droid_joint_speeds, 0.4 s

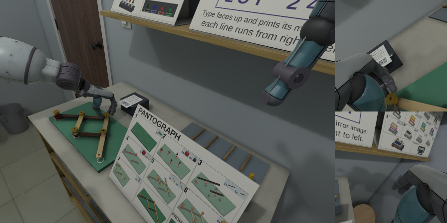R joints 148 38 -81 117 -92 115 -78, 590 -99 522, 0 -1 -100, 87 -50 0, 119, tips 21 -14 152, 30 130 154, 6 130 155. L joints 81 106 -78 119 57 -35 49, 512 617 67, 0 -1 -100, -97 -24 1, 28, tips 22 -34 153, 33 -82 154, 9 -82 154. Torso joints 435. Base. Camera 334 -136 609, 48 66 -58, 83 -56 6

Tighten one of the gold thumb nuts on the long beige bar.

[0.00, 0.00, 0.00, 0.00, 0.00, 0.00, 0.00, 0.00, 0.000, 0.000, 0.000, 0.000, 0.000, 0.000, 0.000, 0.000, 0.000, 0.11, -0.25, 0.03, 0.16, -0.46, -1.23, 1.64, 0.76, 0.000, 0.000, 0.000, 0.000, 0.000, 0.000, 0.000, 0.000, 0.000, 0.000, 0.000, 0.000, 0.000]
